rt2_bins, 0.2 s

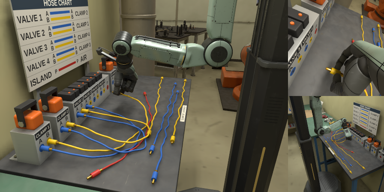R 456 -23 69, 24 20 -95, -19 -95 -25, 0, tips 20 43 127, 26 68 129, 8 54 76, -14 52 67. Base. Camera 154 866 462, 19 -90 -39, -98 -21 0

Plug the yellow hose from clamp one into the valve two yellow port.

0 141 153 121 145 123 159 254 128 129 128 129 127 128 128 128 128 128 128 128 128 128 128
